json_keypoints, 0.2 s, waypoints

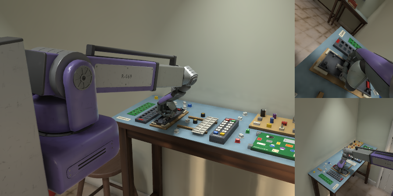R 667 61 9, -1 -8 -100, 6 99 -8, 0, tips 17 42 99, 20 54 101, 6 35 84, -8 31 77, -18 31 69. Base. Camera -411 -571 559, 78 53 -34, 55 -83 -3
{"arm": {"points": [667.4, 71.4, 128.2, 666.1, 51.3, 9.5, 667.3, 71.2, 7.8], "thumb": [17.4, 42.1, 99.0], "index": [20.4, 53.9, 100.7], "middle": [6.3, 35.4, 84.4], "ring": [-8.4, 30.9, 76.5], "little": [-17.8, 31.4, 68.7]}, "base": [0.0, 0.0, 0.000]}

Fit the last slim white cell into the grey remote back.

{"arm": {"points": [667.3, 71.5, 124.9, 665.6, 50.2, 6.3, 666.8, 71.5, 4.4], "thumb": [16.4, 31.1, 107.0], "index": [18.4, 63.9, 105.7], "middle": [6.3, 34.4, 84.4], "ring": [-8.4, 30.9, 75.5], "little": [-17.0, 30.8, 67.6]}, "base": [-0.3, 0.4, -0.001]}
